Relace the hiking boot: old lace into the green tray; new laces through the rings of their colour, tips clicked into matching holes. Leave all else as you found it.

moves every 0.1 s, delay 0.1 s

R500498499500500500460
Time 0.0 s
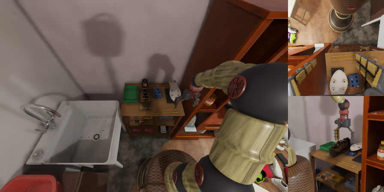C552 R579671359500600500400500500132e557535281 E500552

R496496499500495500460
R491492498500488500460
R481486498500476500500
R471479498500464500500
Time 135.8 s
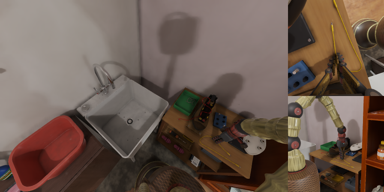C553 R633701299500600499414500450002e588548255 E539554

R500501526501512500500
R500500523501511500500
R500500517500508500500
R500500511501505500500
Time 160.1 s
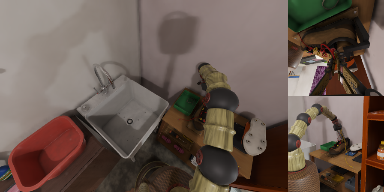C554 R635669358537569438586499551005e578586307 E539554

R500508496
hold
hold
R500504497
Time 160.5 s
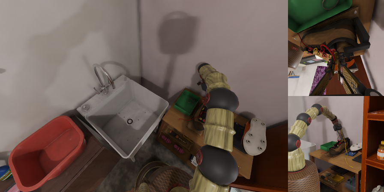C554 R635669358537569438586499550005e578586308 E539554

R500502497
R501500497
R501498498500500501510
R501498498500500500508
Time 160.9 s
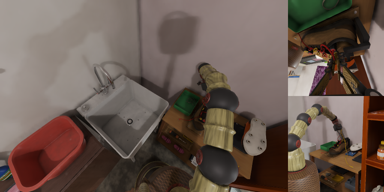C554 R635669358536569438586500550005e578586307 E539554

hold
hold
hold
hold
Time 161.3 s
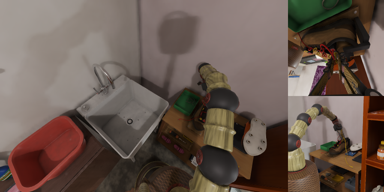C554 R635669358536569438586500550014e577586307 E539554

hold
hold
hold
hold
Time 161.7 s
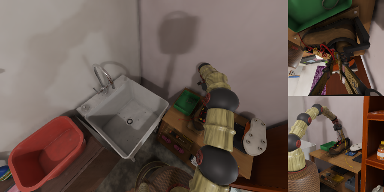C554 R635669358536569438586500550014e577586307 E539554

R499495499
R498492501
R497486504
R496480505501500500508
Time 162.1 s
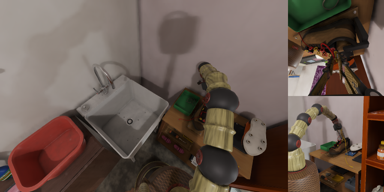C554 R635667359536569438586500550014e577585307 E539554

R496472505501499500500
R496467503501497501500
R497468494504491503500
R498473483507484506500
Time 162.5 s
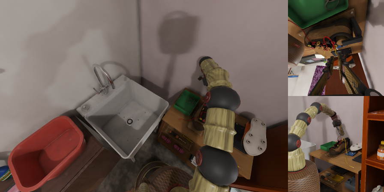C554 R633657361538571440585500553014e575582306 E539554

R500482473510479508500
R501491470510476510500
R502497469510474511500
R503498466510471514500
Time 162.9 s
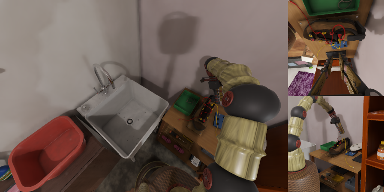C554 R633651353544580459568500574022e571558287 E539554

R504498461509468517500
R504499458507465518500
R502502458505463517500
R500506459502462514500
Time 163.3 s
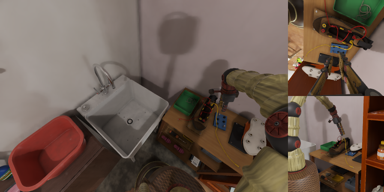C554 R634652338536593489528501596022e568540261 E539554

R498510460499460511500
R497513459498459509500
R496514459497459508500
R496514458496458506500
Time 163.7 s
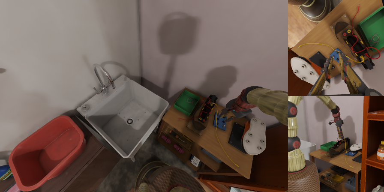C554 R633657319519598507465500594022e567534244 E539554

R495515458495457506500
R495515457494455505500
R495517456493453504500
R495518454492452503500
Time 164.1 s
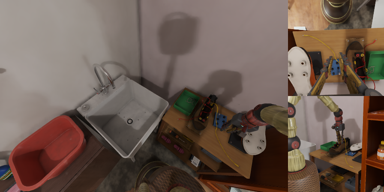C553 R631664303505600508417500556022e568533238 E539554

R499521455492453501500
R506523458494455497500
R513526461497457494500
R520528462499460492500
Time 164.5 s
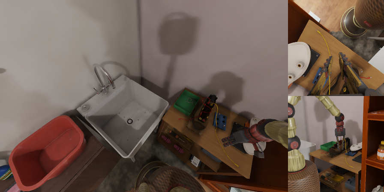C553 R632673285503600502400503493022e570533235 E539554

R524528464501463492500
R524528466502465492500
R523526470503470493500
R522524475502477495500
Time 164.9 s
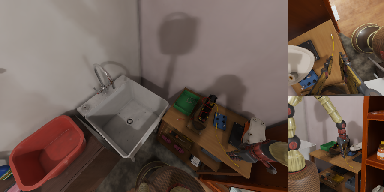C553 R640684273509599507414512450022e575536233 E539554

R521521481501486496500
R519518487
R515513492
R509509495500500499500
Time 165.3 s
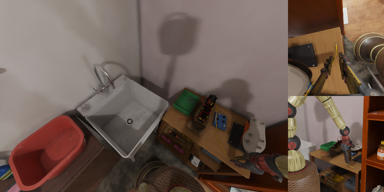C553 R649694264512599512428517432022e584540232 E539554

R504504497
hold
hold
R499499500
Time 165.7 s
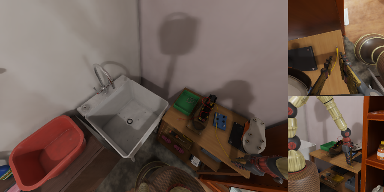C553 R651696263512598512428517432022e587542232 E539554

hold
hold
hold
R498498501
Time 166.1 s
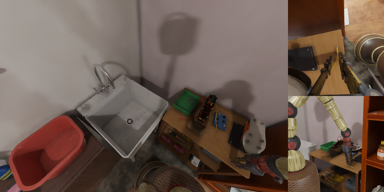C553 R651697263513598512429517432022e587542232 E539554

hold
hold
hold
R499502499500501500500
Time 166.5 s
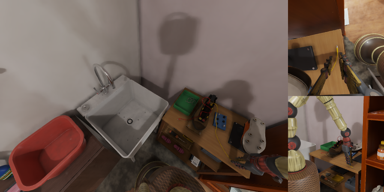C553 R650696264513598512429517432022e587542232 E539554

R499505498500502500500
R499508498500504500500
R499510498500504500500
R499510498
